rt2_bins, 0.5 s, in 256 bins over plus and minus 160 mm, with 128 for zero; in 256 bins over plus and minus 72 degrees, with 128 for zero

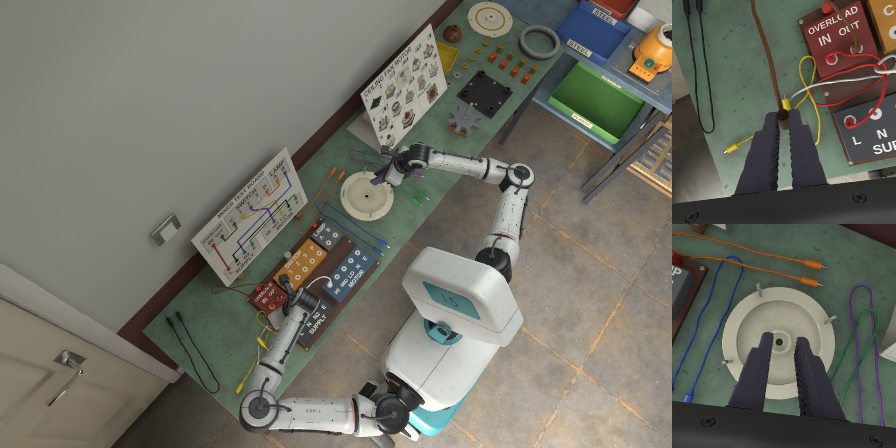R 521 -378 170, 41 11 -91, 26 -97 0, 23. L 459 219 184, 30 24 -92, -20 -93 -31, 11. Base. Camera 138 430 1825, 21 -33 -92, -77 -63 5

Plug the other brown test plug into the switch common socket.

0 128 128 128 128 128 128 208 164 27 115 94 88 145 255 128 128 128
